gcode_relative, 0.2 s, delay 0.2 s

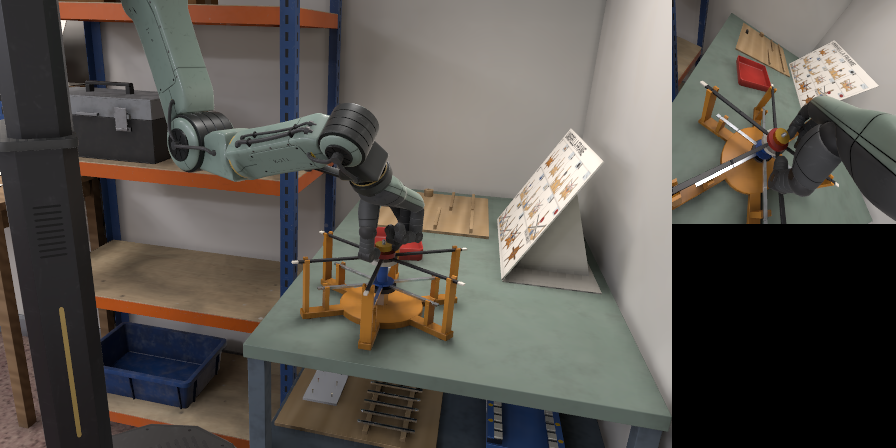R 379 -406 115, 4 1 -100, 94 34 4, 21, tips 23 30 129, 22 88 131, 8 53 89, -14 48 79. Base. Camera -128 -1138 470, 46 83 -32, 88 -48 3

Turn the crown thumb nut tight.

G91 G1 X2.5 Y2.5 Z0.8 A0.0 B0.0 C0.2 S17.4
M100 (index) 1.3 -0.9 -0.6
